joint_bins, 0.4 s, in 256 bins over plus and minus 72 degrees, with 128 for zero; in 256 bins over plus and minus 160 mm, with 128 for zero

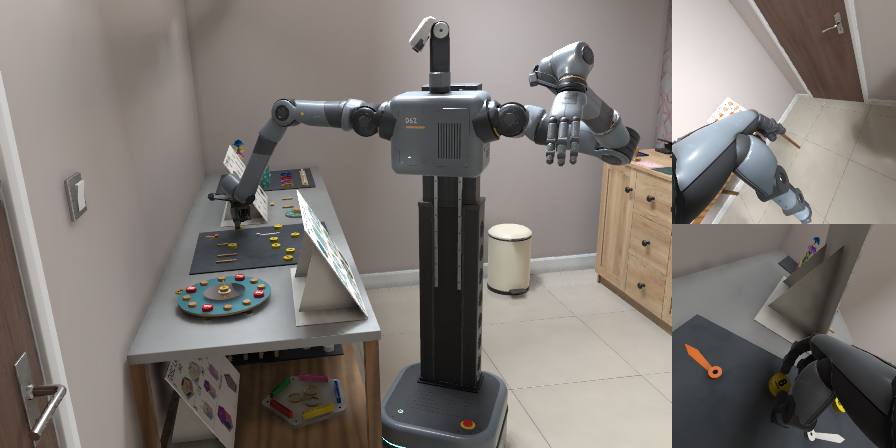R joints 0 100 -84 73 104 -42 137, 0 -803 32, 0 -1 -100, -94 -34 0, 12, tips 17 25 108, 26 65 109, 6 44 71, -13 41 64. L joints 13 75 24 127 77 -99 33, 476 374 452, 0 0 -100, -100 0 0, 96, tips 17 13 122, 29 -106 123, 6 -107 125, -18 -107 121. Torso joints 721. Base. Camera 1896 460 736, -87 -39 -30, -39 92 -5

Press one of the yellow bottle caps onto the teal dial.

144 123 139 120 115 106 128 0 128 131 127 127 125 126 128 128 128 128 128 127 128 128 128 128 128 128 128 255 128 128 128 128 128 128 128 128 128 128 128 128 128 128 128 128
